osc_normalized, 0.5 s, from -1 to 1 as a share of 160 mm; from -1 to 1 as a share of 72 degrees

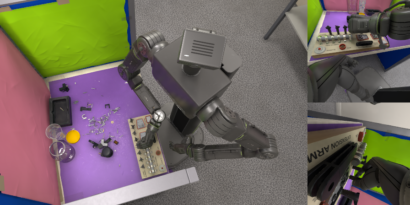R 318 21 49, 82 -27 -50, 36 93 8, 1, tips 13 29 105, 14 49 106, 6 37 55, -9 35 49, -18 34 44. L 120 127 41, -48 -49 -73, -88 30 38, 81, tips 13 10 103, 18 -89 104, 3 -90 105, -11 -90 102, -24 -88 86. Base. Camera 457 249 1385, -25 -26 -93, -79 61 4

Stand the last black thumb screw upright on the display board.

[0.003, 0.004, -0.020, 0.000, 0.000, 0.000, 1.00, 0.000, 0.000, 0.000, 0.000, 0.000, 0.000, 0.000, 0.000, 0.000, 0.000, 0.000, 0.000, 0.000, 0.000, 0.000, 0.000, 0.000, 0.000, 0.000, 0.000, 0.000, -1.00, 0.000, 0.000, 0.000, 0.000, 0.000, 0.000, 0.000, 0.000, 0.000, 0.000, 0.000, 0.000, 0.000, 0.000, 0.000, 0.000, 0.000, 0.000]
